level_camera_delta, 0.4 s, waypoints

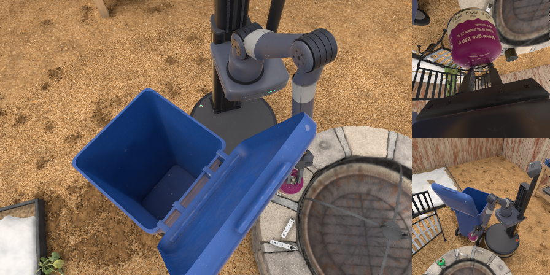R 313 1138 314, -2 76 -65, 100 7 5, 32. Camera 1555, -3 91 40, 100 3 0

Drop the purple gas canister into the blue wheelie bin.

R474368590510473492468
